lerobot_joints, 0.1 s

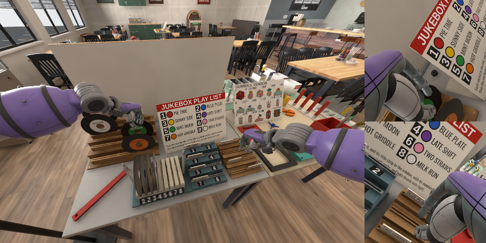R joints 93 65 -97 105 55 -35 33, 508 -246 167, 2 1 -100, 92 39 3, 14, tips 16 32 124, 21 61 125, 4 61 125, -12 62 122. L joints 93 68 -80 110 64 -52 31, 517 252 260, 1 -3 -100, -95 30 -2, 15, tips 15 -32 124, 21 -62 125, 4 -61 125, -13 -62 121. Torso joints 482. Base. Head 6 42. Camera 142 9 639, 73 8 -67, 11 -99 0
{"right_j1.pos": 92.5, "right_j2.pos": 65.1, "right_j3.pos": -97.3, "right_j4.pos": 104.9, "right_j5.pos": 55.4, "right_j6.pos": -35.3, "right_j7.pos": 33.4, "right_grip.pos": 14, "right_thumb_x.pos": 15.5, "right_thumb_y.pos": 32.5, "right_thumb_z.pos": 124.3, "right_index_x.pos": 21.3, "right_index_y.pos": 61.2, "right_index_z.pos": 124.9, "right_middle_x.pos": 4.0, "right_middle_y.pos": 61.0, "right_middle_z.pos": 125.0, "right_ring_x.pos": -12.3, "right_ring_y.pos": 61.7, "right_ring_z.pos": 121.6, "left_j1.pos": 92.5, "left_j2.pos": 67.9, "left_j3.pos": -80.5, "left_j4.pos": 109.6, "left_j5.pos": 64.5, "left_j6.pos": -51.6, "left_j7.pos": 30.9, "left_grip.pos": 16, "left_thumb_x.pos": 14.8, "left_thumb_y.pos": -31.6, "left_thumb_z.pos": 124.4, "left_index_x.pos": 20.6, "left_index_y.pos": -62.0, "left_index_z.pos": 125.1, "left_middle_x.pos": 3.6, "left_middle_y.pos": -61.4, "left_middle_z.pos": 124.8, "left_ring_x.pos": -12.9, "left_ring_y.pos": -62.3, "left_ring_z.pos": 121.2, "t1.pos": 482.0, "forward.pos": 0.0, "left.pos": 0.0, "turn_left.pos": 0.0, "pan.pos": 6.1, "tilt.pos": 42.4}

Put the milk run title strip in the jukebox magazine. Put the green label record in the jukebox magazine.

{"right_j1.pos": 93.8, "right_j2.pos": 69.8, "right_j3.pos": -98.9, "right_j4.pos": 101.2, "right_j5.pos": 65.0, "right_j6.pos": -32.2, "right_j7.pos": 22.3, "right_grip.pos": 14, "right_thumb_x.pos": 15.5, "right_thumb_y.pos": 32.3, "right_thumb_z.pos": 124.3, "right_index_x.pos": 21.3, "right_index_y.pos": 61.3, "right_index_z.pos": 124.9, "right_middle_x.pos": 4.0, "right_middle_y.pos": 60.7, "right_middle_z.pos": 124.9, "right_ring_x.pos": -12.3, "right_ring_y.pos": 61.3, "right_ring_z.pos": 121.6, "left_j1.pos": 93.1, "left_j2.pos": 63.5, "left_j3.pos": -80.1, "left_j4.pos": 105.1, "left_j5.pos": 55.1, "left_j6.pos": -59.7, "left_j7.pos": 48.2, "left_grip.pos": 16, "left_thumb_x.pos": 15.5, "left_thumb_y.pos": -31.6, "left_thumb_z.pos": 124.6, "left_index_x.pos": 20.7, "left_index_y.pos": -62.5, "left_index_z.pos": 125.7, "left_middle_x.pos": 3.6, "left_middle_y.pos": -61.1, "left_middle_z.pos": 124.5, "left_ring_x.pos": -12.9, "left_ring_y.pos": -62.3, "left_ring_z.pos": 121.2, "t1.pos": 481.8, "forward.pos": -0.1, "left.pos": 0.0, "turn_left.pos": 0.0, "pan.pos": 6.1, "tilt.pos": 42.3}
